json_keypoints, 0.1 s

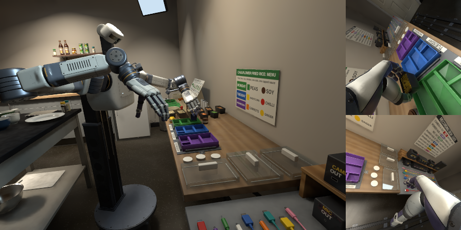R 440 -420 231, 0 0 -100, 98 -18 0, 96, tips 15 -12 123, 21 106 124, 4 106 125, -13 107 122, -28 104 102. L 521 74 106, 33 11 -94, -34 94 0, 55, tips 15 -11 124, 21 -81 125, 4 -82 125, -12 -75 122, -28 -77 109. Base. Camera 667 -1004 400, -24 93 -27, 97 23 -7
{"right": {"points": [439.7, -420.3, 350.9, 383.0, -409.9, 230.8, 497.2, -430.4, 231.1], "thumb": [15.0, -12.0, 123.1], "index": [21.1, 105.6, 124.2], "middle": [4.0, 106.3, 125.3], "ring": [-12.5, 106.7, 121.6], "little": [-28.1, 104.4, 102.2]}, "left": {"points": [482.1, 60.0, 218.4, 508.4, 109.0, 105.6, 534.1, 38.6, 106.0], "thumb": [15.4, -11.3, 124.4], "index": [20.8, -80.9, 125.0], "middle": [3.9, -81.5, 125.2], "ring": [-12.3, -74.6, 121.8], "little": [-27.8, -76.8, 109.3]}, "base": [0.0, 0.0, 0.000]}

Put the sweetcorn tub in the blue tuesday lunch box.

{"right": {"points": [439.5, -420.5, 350.9, 383.0, -410.1, 230.7, 497.1, -430.5, 231.1]}, "left": {"points": [450.9, 15.2, 216.6, 479.8, 57.1, 103.9, 500.2, 0.5, 104.1], "thumb": [16.0, -26.1, 122.5], "index": [20.7, -71.8, 124.1], "middle": [3.9, -75.2, 124.2], "ring": [-12.3, -75.4, 121.7], "little": [-27.7, -76.6, 109.3]}}
